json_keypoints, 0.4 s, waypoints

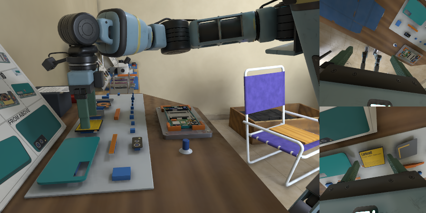R 651 -302 35, -1 0 -100, -25 -97 0, 81. L 500 73 284, 0 0 -100, 0 -100 0, 110. Base. Camera 669 261 226, -33 -90 -30, -94 35 -1
{"right": {"points": [651.7, -301.4, 154.8, 663.5, -252.6, 34.5, 637.7, -350.8, 35.0]}, "left": {"points": [499.9, 72.7, 404.2, 500.0, 7.7, 284.2, 499.9, 137.7, 284.2]}, "base": [0.0, 0.0, 0.000]}

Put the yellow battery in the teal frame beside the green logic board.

{"right": {"points": [652.0, -301.7, 143.5, 664.3, -253.2, 23.2, 638.6, -351.4, 23.8]}, "left": {"points": [499.9, 72.6, 404.1, 500.0, 7.6, 284.2, 499.9, 137.6, 284.1]}, "base": [0.0, -0.1, 0.000]}
